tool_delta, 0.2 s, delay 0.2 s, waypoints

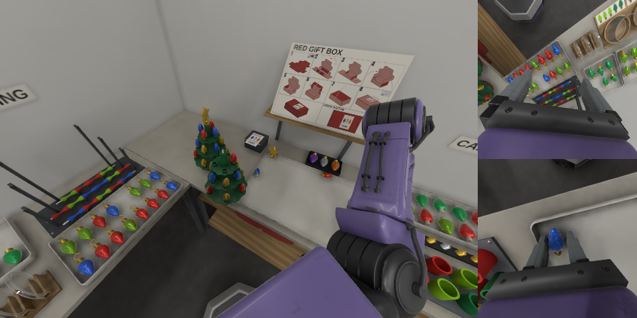R 456 689 170, 0 100 -1, -83 1 56, 37. L -553 286 107, 0 100 0, -96 0 -27, 94. Base. Head -28 46. Camera 710, 0 72 69, 100 0 0

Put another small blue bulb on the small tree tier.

R501500501499499500490 L501501500500500500500 B500500500 E500499
